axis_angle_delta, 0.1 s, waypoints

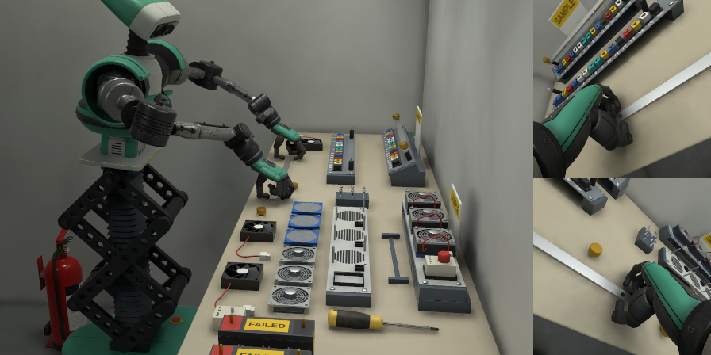R 475 -174 857, 1 1 -100, 100 -3 1, 17, tips 17 24 106, 17 69 108, 6 43 75, -10 40 67, -21 39 60. L 487 227 858, 1 0 -100, -100 4 -1, 17, tips 17 -25 106, 17 -70 108, 6 -44 75, -10 -40 66, -21 -39 60. Base. Camera 647 -1953 1509, -10 95 -31, 99 11 -1

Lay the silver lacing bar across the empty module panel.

right position: 0.0 0.0 -0.2; thumb: 0.0 0.1 -0.1; index: 0.0 0.0 0.0; middle: 0.0 0.1 0.0; little: 0.0 0.0 -0.1
left position: 0.0 0.0 -0.2; rotation: 0.01 0.00 1.00 0.3; gripper: 1.6; thumb: 0.0 0.0 0.0; index: 0.0 0.0 0.0; middle: 0.0 0.0 0.0; ring: 0.0 0.0 0.0; little: 0.1 0.0 -0.1
base: 0.1 0.0 0.0
